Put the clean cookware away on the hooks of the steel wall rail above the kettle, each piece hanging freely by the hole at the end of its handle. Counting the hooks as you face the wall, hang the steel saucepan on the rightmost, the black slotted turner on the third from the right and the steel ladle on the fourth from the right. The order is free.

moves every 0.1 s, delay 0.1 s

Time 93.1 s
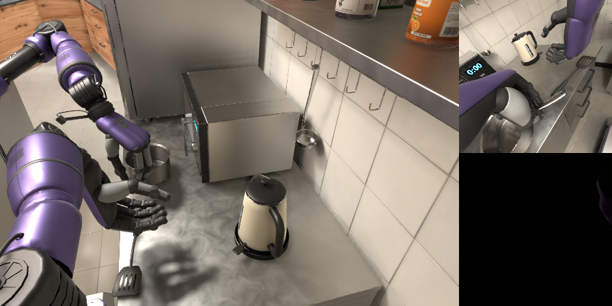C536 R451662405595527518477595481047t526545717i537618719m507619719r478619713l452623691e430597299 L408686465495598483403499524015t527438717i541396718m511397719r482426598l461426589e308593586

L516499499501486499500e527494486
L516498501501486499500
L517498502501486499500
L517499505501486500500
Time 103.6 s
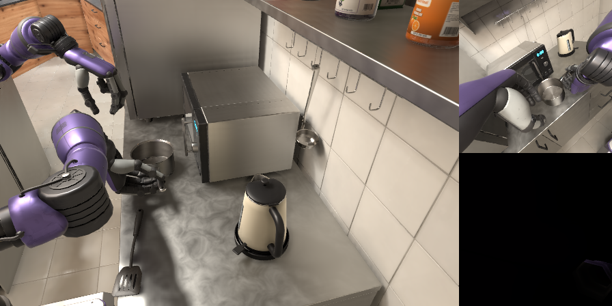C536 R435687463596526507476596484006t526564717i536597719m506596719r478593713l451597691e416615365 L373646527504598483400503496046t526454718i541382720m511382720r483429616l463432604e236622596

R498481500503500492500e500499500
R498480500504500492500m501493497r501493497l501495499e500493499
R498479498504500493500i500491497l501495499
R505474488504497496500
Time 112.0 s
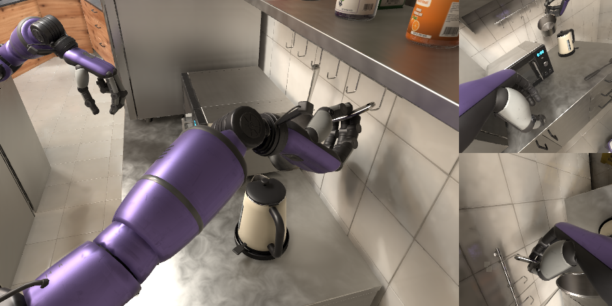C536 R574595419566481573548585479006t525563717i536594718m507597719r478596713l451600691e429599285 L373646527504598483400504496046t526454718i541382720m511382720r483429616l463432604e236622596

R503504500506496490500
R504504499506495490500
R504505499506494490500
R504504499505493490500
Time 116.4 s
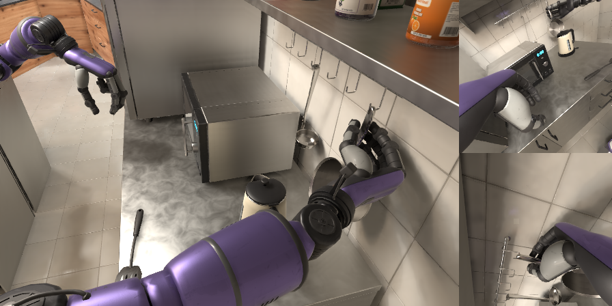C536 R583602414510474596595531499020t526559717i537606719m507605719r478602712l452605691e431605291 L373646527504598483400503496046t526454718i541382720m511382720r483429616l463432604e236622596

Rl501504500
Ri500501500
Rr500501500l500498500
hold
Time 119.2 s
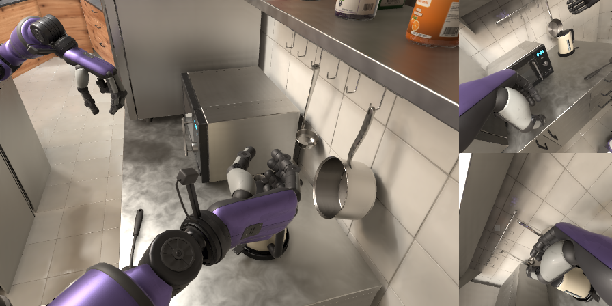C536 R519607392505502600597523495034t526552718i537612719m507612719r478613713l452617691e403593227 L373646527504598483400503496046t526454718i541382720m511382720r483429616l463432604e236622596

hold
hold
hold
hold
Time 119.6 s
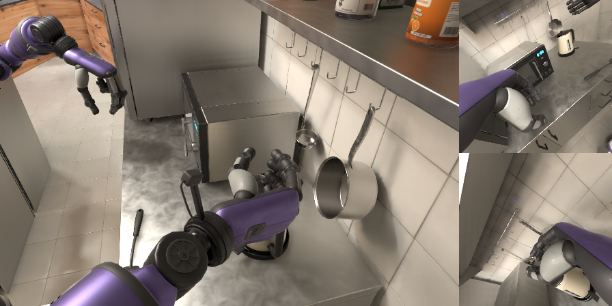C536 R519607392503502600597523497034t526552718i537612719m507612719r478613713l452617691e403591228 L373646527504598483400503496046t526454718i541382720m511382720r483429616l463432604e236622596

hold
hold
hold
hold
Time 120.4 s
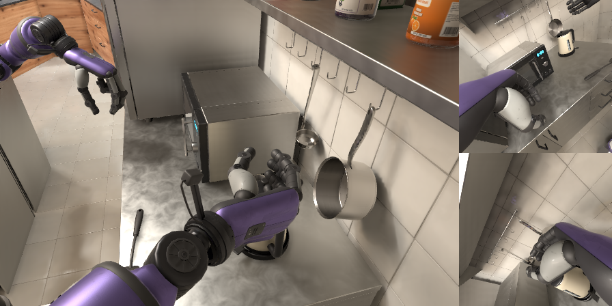C536 R519607392503502600597523497034t526552718i537612719m507612719r478613713l452617691e403590228 L373646527504598483400503496046t526454718i541382720m511382720r483429616l463432604e236622596

hold
hold
hold
hold
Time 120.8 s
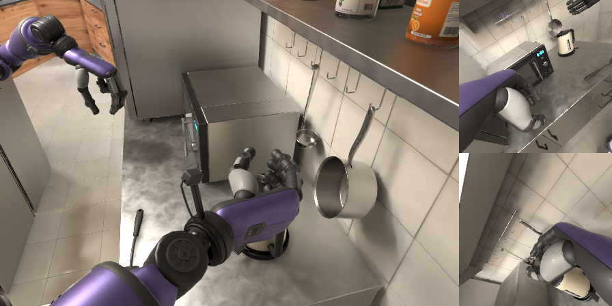C536 R519607392503502600597523497034t526552718i537612719m507612719r478613713l452617691e403590228 L373646527504598483400503496046t526454718i541382720m511382720r483429616l463432604e236622596

hold
hold
hold
hold
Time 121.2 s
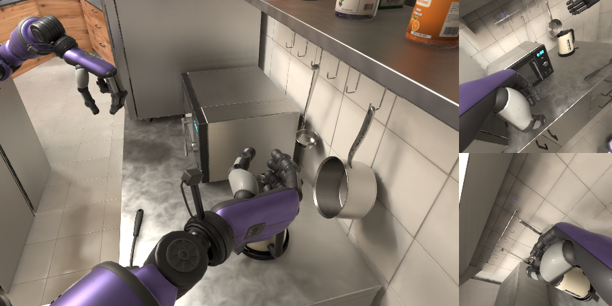C536 R519607392503502600597523497034t526552718i537612719m507612719r478613713l452617691e403590228 L373646527504598483400503496046t526454718i541382720m511382720r483429616l463432604e236622596

hold
Rt500498501i500504502m500499499
Rt500484503i499521505m501486490r501492495l500498500
Rt500462504i495542504m502468460r502468473l506478490
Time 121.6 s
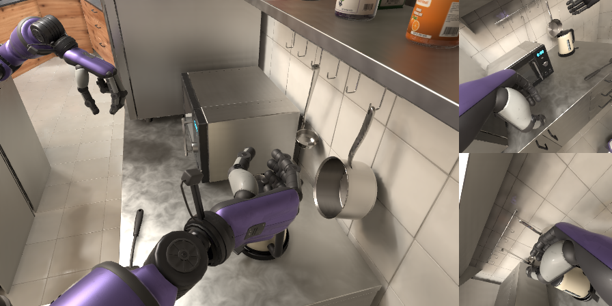C536 R519607392503502600597523497036t526550718i537615720m507611718r478613713l452617691e403590228 L373646527504598483400503496046t526454718i541382720m511382720r483429616l463432604e236622596

Rt500442499i492558497m503467432r504455439l512455464
Rt501452497i491542495m503482429r504467423l511455432
Rt501470495i494525494m502495460r502492442l504478429
Rt501486497i498510497m501498486r500503467l500498456
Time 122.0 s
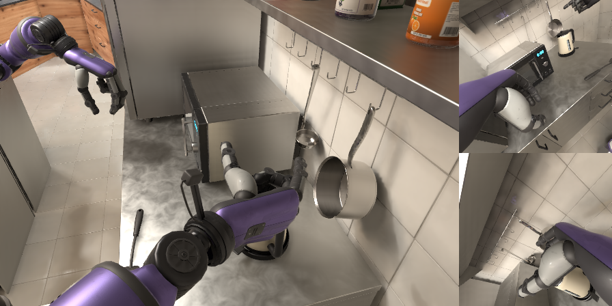C536 R519607392503502600597523497108t526491719i528676719m511575640r483566637l464566636e403590228 L373646527504598483400503496046t526454718i541382720m511382720r483429616l463432604e236622596

Rt500493498m500501494r500504489l500502488
Rr500501494l501500497
Rt500501500i500497501r500500497l500500496
R489502503497499499500t500509501i500483502
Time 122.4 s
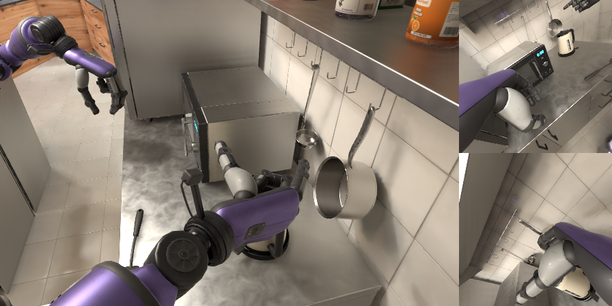C536 R519607392503502600597523497121t527482716i527683717m511576631r483571618l463568609e403590228 L373646527504598483400503496046t526454718i541382720m511382720r483429616l463432604e236622596

R474508508491498498500t500517501i500481502
R464510512488498497500t499515501i499486501
R461511512486497496500t499513500i499488500
R463515512486496497500t500513500i500488500
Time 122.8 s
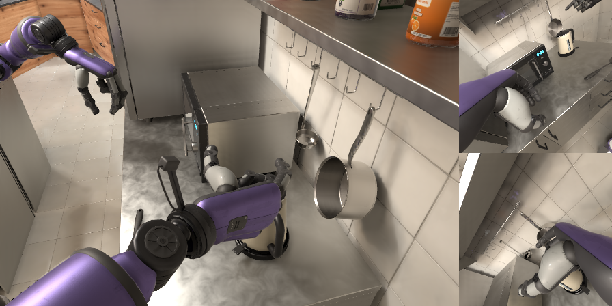C536 R508611396501514599598519496094t527499718i526663720m511576630r483570616l462568604e400583227 L373646527504598483400503496046t526454718i541382720m511382720r483429616l463432604e237622596

R464515512486496498500t500513500i500489500
R463515513485495498500t500513500i500489500e494451531
R462513513485495497500t500511500i500488500e494455531
R462515513485495497500t500510500i500489500e495456533
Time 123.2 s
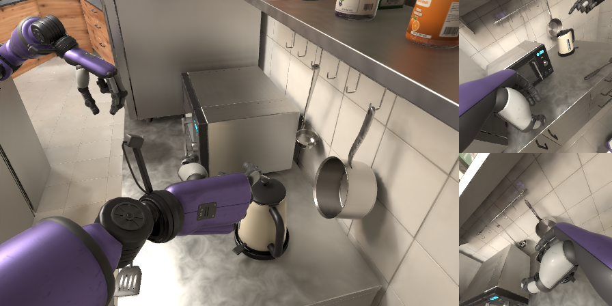C536 R495618400499531595599515497074t526513718i526649720m511576630r483570616l462568604e394569230 L373646527504598483400503496046t526454718i541382720m511382720r483429616l463432604e237621596

R462516514485495498500t500510500i500488500e497462532
R461517514486495498500t500510500i500488496e500469531
R461518514486495498500t500510500i500488490e503477528
R461519514486495498500t500510496i502488483e509487525
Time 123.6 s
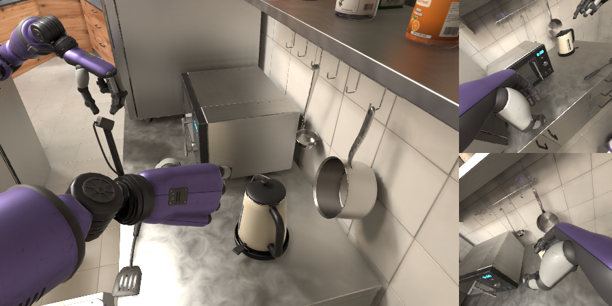C536 R477626405496551586600509499050t526527718i526630717m511576630r483570616l462568604e390558235 L373646527504598483400503496046t526454718i541382720m511382720r483429616l463432604e237622596

R462520513487495498500t500510490i502489483e513496522
R463522513488495498500t501508486i502491489e518505519
R464525512489496499500t500504492i501497496e522511518
R466525511490496499500t500502495i500497499e524515518
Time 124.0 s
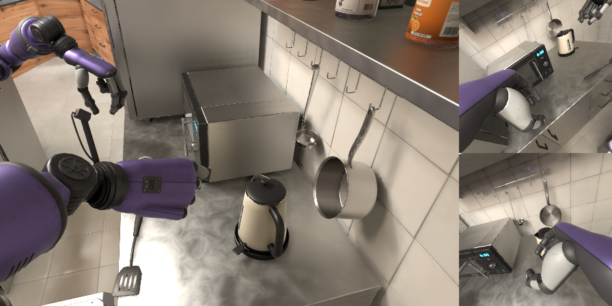C536 R462635409495566575600505502030t527540706i529617698m511576630r483570616l462568604e392556239 L373646527504598483400503496046t526454718i541382720m511382720r483429616l463432604e236622596

R466526510490495499500t501504494e520508521
R467526511490495499500t502504491
R467525511491496498500t501504493
R467525510491497498500t501503497i500499500
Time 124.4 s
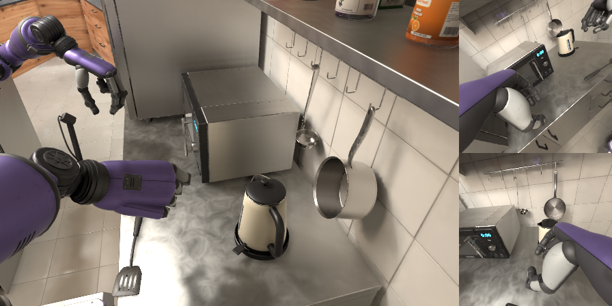C536 R449647413495577564600503505025t528544697i529615698m511576630r483570616l462568604e398557246 L373646527504598483400503496046t526454718i541382720m511382720r483429616l463432604e236622596

R467526509490497499500t500503499e512490537
R468527510490497499500t501503500e511488540
R468527510491497499500t500503500e512492540
R470529509492497499500t500498501e513496540
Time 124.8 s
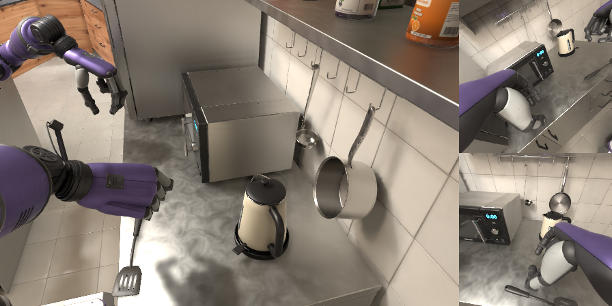C536 R435659416495585553600500508022t529547696i529615698m511576630r483570616l462568604e401552260 L373646527504598483400503496046t526454718i541382720m511382720r483429616l463432604e237622596

R474531508493497499500t500502500
R478534506494498500500
R483535505495499500500
R487534503e520519524
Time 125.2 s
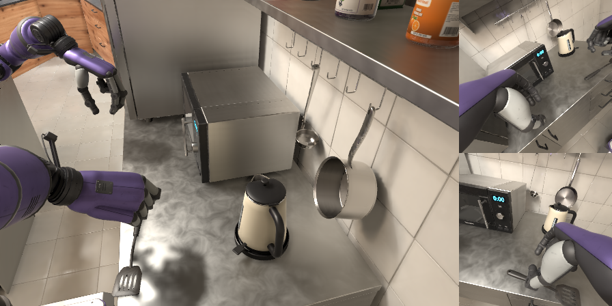C536 R426672419496589545599499511021t529549696i529615698m511576630r483570616l462568604e405550276 L373646527504598483400503496046t526454718i541382720m511382720r483429616l463432604e236622596

R491530501e518521517
R494523500
R497517500
R498514500
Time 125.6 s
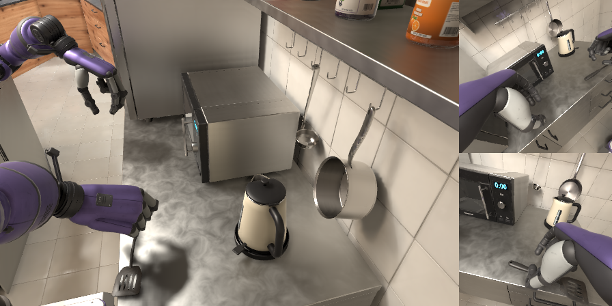C536 R422686420496590543599499511020t529550696i529615698m511576630r483570616l462568604e412556284 L373646527504598483400504496046t526454718i541382720m511382720r483429616l463432604e236622596

R497513500
R497508500
hold
R498499500
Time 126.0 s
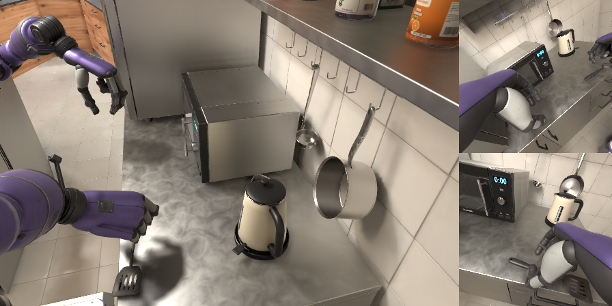C536 R421691420495590543599500511020t529550696i529615698m511576630r483570616l462568604e415561286 L374646527504598483400504496046t526454718i541382720m511382720r483429616l463432604e236622596

hold
R499500500
R499505500
R499514500e509514506
R499519500
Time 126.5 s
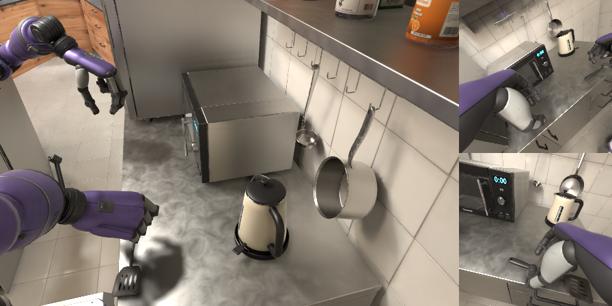C536 R421691420495590542599500511020t529550696i529615698m511576630r483570616l462568604e415562286 L373646527504598483400503496046t526454718i541382720m511382720r483429616l463432604e236622596

R499519499500500500500
R499514499
R498512499
R498510500
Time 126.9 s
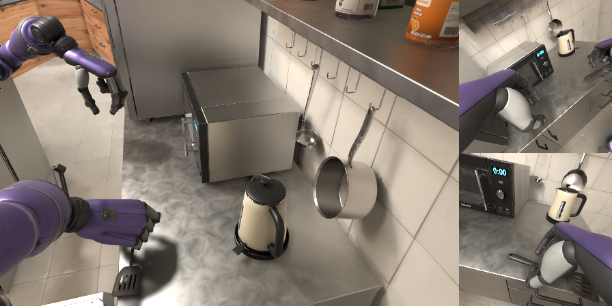C536 R422699420495591542599500512020t529550696i529615698m511576630r483570616l462568604e419568289 L374646527504598483400504496046t526454718i541382720m511382720r483429616l463432604e236622596

R498510500
R499509499
R499509499e505510504
R499506500
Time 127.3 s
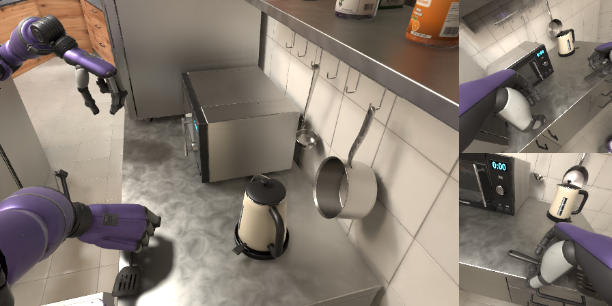C536 R421704420495591542599500512020t529550696i529615698m511576630r483570616l462568604e421572290 L373646527504598483400504496046t526454718i541382720m511382720r483429616l463432604e236622596

hold
hold
hold
hold
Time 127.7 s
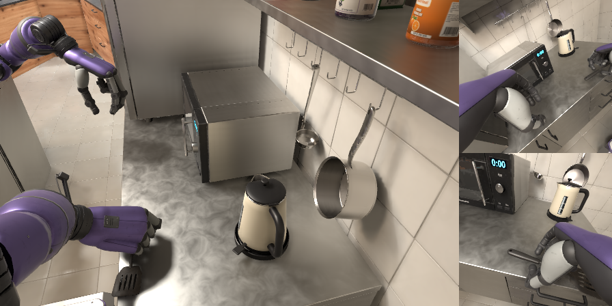C536 R421706420495590542599500511020t529550696i529615698m511576630r483570616l462568604e422573291 L373646527504598483400503496046t526454718i541382720m511382720r483429616l463432604e236622596

Rt500505500i500495500
hold
Ri501494500
Rt500502500i501494500
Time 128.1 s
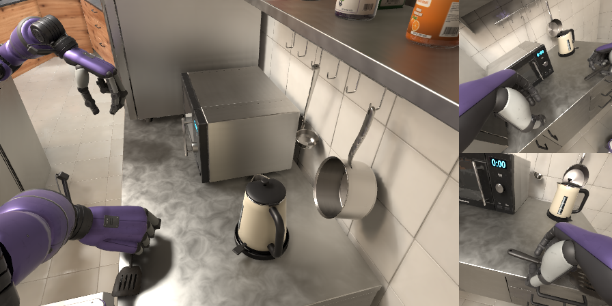C536 R421706420495591542599500511015t529553696i529612698m511576630r483570616l462568604e421572291 L373646527504598483400503496046t526454718i541382720m511382720r483429616l463432604e236622596

Rt500502500i501494500
Rt500502500i500494500
Rt500503500i500494499
Rt500503500i500494499
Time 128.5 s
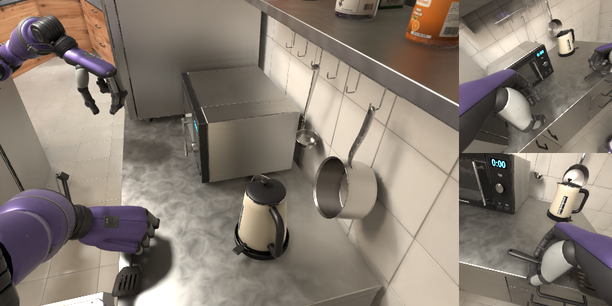C536 R421706420495591542599500511008t529556696i530605699m511576630r483570616l462568604e421572291 L373646527504598483400503496046t526454718i541382720m511382720r483429616l463432604e236622596

Rt500503500i501494500
Rt500503500i501495500
Rt500504500i501494500m499500500l501500500
Rt500504500i501494500
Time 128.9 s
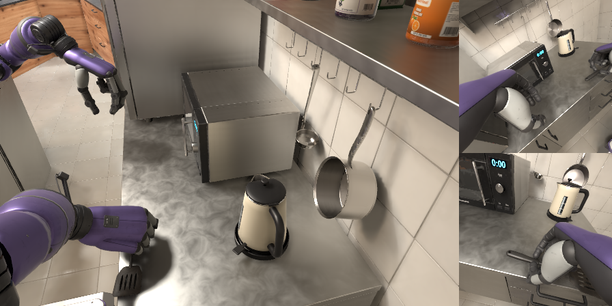C536 R421706420495591542599500511002t529560696i531600699m511576630r483570616l462568604e421572291 L373646527504598483400503496046t526454718i541382720m511382720r483429616l463432604e236622596

Rt500500499i500498499
Rt500503498i500496497m500501498r500500498l500501498
Rt500505498i500494497m501501496r500501496l500501496
Rm501500495r500501495
Rt501506498m500500496r500501496l501500497
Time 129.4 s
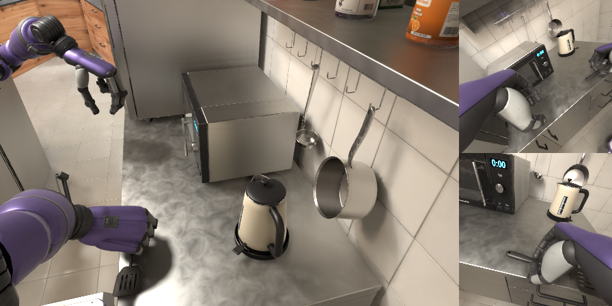C536 R421706420495591542599500511000t529560696i532597698m511576627r483570614l462569603e421572291 L373646527504598483400503496046t526454718i541382720m511382720r483429616l463432604e236622596

Rt501507498i501494498m500500496r500501496l501500497
Rl501501497
Rt500504499i500497499m500500499r500500499l500500499
Rt500499500i500501500m500500502r500500502l500500502
Rt500498500i500502500
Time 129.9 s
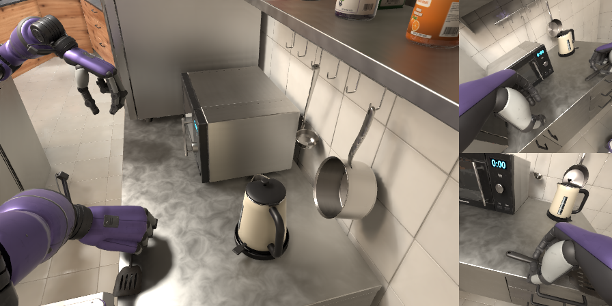C536 R421706420495591542599500511000t529560696i531597699m511576622r483572608l463570598e421572291 L373646527504598483400503496046t526454718i541382720m511382720r483429616l463432604e236622596

Rt500497500i500503500r500500502
Rt500495500i499504500
Rt500495500i498510500m500500502r500499502l500499501
Rt500499500m500500503r500499503l500499502
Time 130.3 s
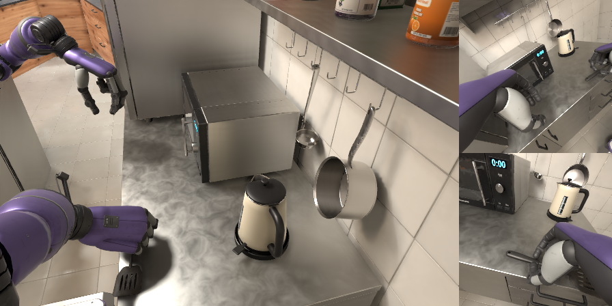C536 R421706420495591542599500511004t529557696i531600699m511576624r483571611l462569600e421572291 L373646527504598483400503496046t526454718i541382720m511382720r483429616l463432604e236622596

Ri499505500m499500504r500500503l501500503
Rm499500503r499500503l501500503
Rm499500502
R498500500t501501499m500500502
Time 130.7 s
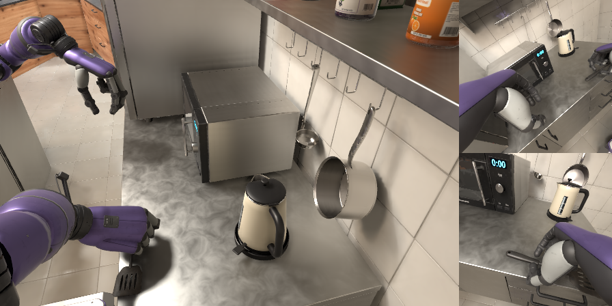C536 R421706420495591542599500511010t529556696i530608699m511576628r483571615l463569604e421572291 L373646527504598483400503496046t526454718i541382720m511382720r483429616l463432604e236622596

R499501500
R499502500
R499502499
R498501499i501499499m499500500
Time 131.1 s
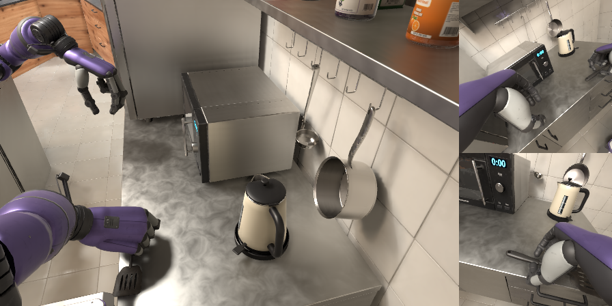C536 R421707420495591542599500511009t529557695i530608699m511576630r482570615l463569604e422573291 L373646527504598483400503496046t526454718i541382720m511382720r483429616l463432604e236622596

hold
hold
hold
Rt500504500i501495500
hold
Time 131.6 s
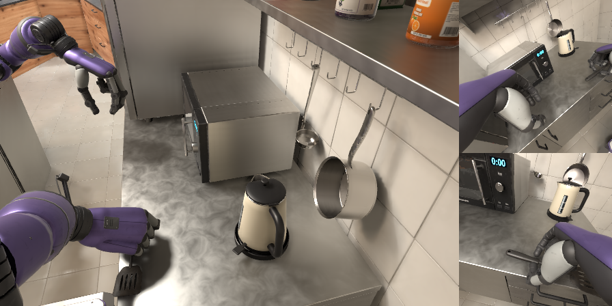C536 R421707420495591542599500511008t530557695i531607698m510576629r482570615l463569604e422574291 L373646527504598483400503496046t526454718i541382720m511382720r483429616l463432604e236622596

hold
Rt500503500i500495500
hold
Rt500501499i499497498m501501500
R499500500t501507496i501492495m501501496r500501496l501501496
Rt502513494i502487492m501499494r500500495
